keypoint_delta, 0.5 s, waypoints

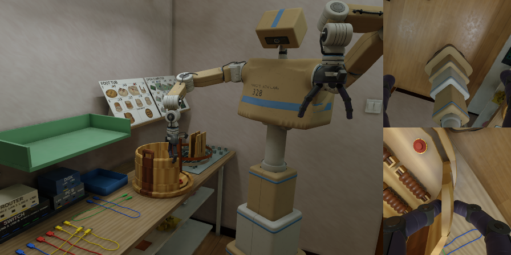R -88 514 1383, 0 100 -3, 40 -3 -91, 8, tips 0 -12 145, 0 12 146. L 420 156 857, 0 100 0, -100 0 5, 126, tips 0 75 146, 0 -74 147. Base. Camera 716, 1 24 97, 100 -2 0

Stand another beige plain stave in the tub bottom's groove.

R503461512493501517508500484t500491500i500509500 L500500500500500499500500499 B500500500
